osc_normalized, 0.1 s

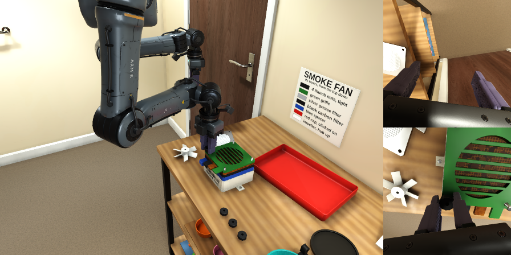R 238 -89 908, 0 0 -100, 59 -81 0, 24. L 240 314 991, 0 0 -100, 0 100 0, 94. Base. Camera 89 -836 1482, 10 84 -54, 99 -12 0

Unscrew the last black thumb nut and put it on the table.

[0.000, 0.000, 0.000, -0.001, -0.002, 0.352, 1.00, 0.000, 0.000, 0.000, 0.000, 0.000, 0.000, -1.00, 0.000, 0.000, 0.000]
